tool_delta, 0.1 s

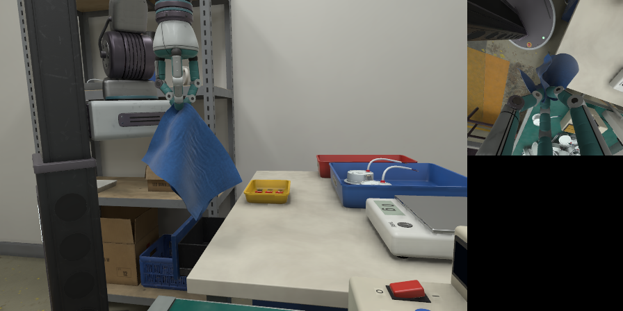R -91 -16 527, 0 100 0, 94 0 -35, 0, tips 0 -4 122, 7 4 123, -5 3 122. Camera 987, 0 14 99, 100 3 0

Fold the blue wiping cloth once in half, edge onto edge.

R498502498500500468545t500528476i465481463m533482463
